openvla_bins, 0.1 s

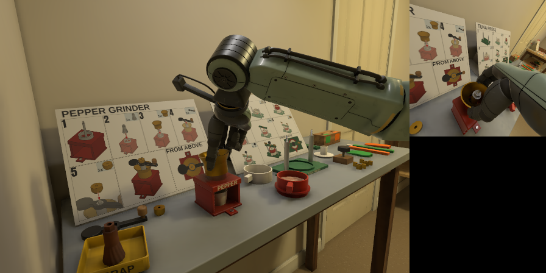R 30 53 559, -21 91 36, 41 -25 88, 54, tips 19 19 148, 30 96 149, 8 88 150, -14 51 67. Camera 1152, -5 -98 -20

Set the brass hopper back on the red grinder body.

129 129 128 131 126 135 86 128 128 128 128 128 128 128 128 128 128 128 128
